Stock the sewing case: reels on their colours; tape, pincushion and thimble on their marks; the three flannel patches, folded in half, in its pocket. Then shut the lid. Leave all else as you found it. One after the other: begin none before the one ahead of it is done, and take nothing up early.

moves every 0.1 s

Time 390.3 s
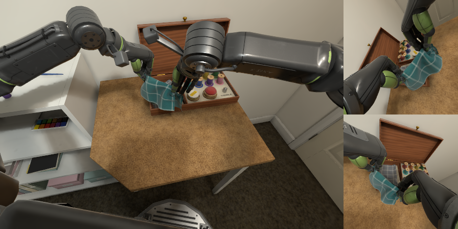C552 R502584338469595498527510596000t516544622i522555625m504554624r488550622l473551610e587544297 L478584354502599512422509438000t513459624i521448626m502450626r487453621l472451609e393556298 E509552

R479499516493513503500 L488500526502506500500
R478499516494513502500 L488499526502506500500
R478500515494513502500 L488499526502506500500
R478500515494513503500 L489499526502506500500
R479499516493513503500 L490499525502506500500e507501506
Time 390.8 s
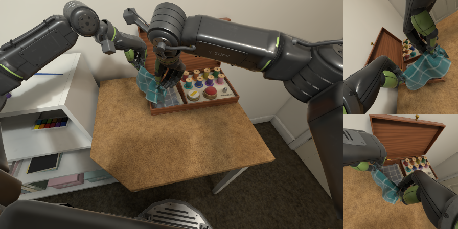C552 R489585347464593494549524584000t516544622i522555625m504554624r488550622l473551610e569543303 L471584369504599515415511448000t513459624i521448626m502450626r487453621l472451609e395558300 E509552

R478499517493513503500e463494503 L490499525502506500500e507499506
R477500517494513502500e461490500 L490499524502506499500
R478500517494512502500e458495499 L490500523502506500500
R479501517494512503500e459501497 L491502522502505500500
R482504515495511503500 L494504520502505500500
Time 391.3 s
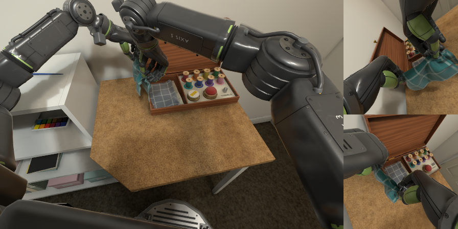C552 R476585356459591491565536567000t516544622i522556625m504554624r488550622l473551610e547541302 L466585382507598517410513458000t513459624i521449626m502450626r487453621l472451609e401558304 E509552

R491510510497507501500 L500509514
R499516505499504501500 L504515507501502500500
R503515502500502501500 L506515503
R504511500 L506511501
R503505499 L503505499
